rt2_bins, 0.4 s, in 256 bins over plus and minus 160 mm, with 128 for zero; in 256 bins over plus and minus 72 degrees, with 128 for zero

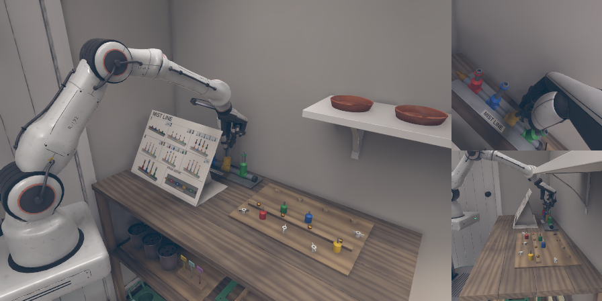R 774 206 149, -1 1 -100, 89 46 0, 5, tips 21 53 176, 33 78 178, 8 79 178, -14 58 83, -30 58 75. Base. Camera 110 -726 639, 52 74 -41, 82 -57 2

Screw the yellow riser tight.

0 128 128 128 128 129 100 255 128 128 128 128 128 128 128 128 128 128 130 126 128 128 127 128 128 128
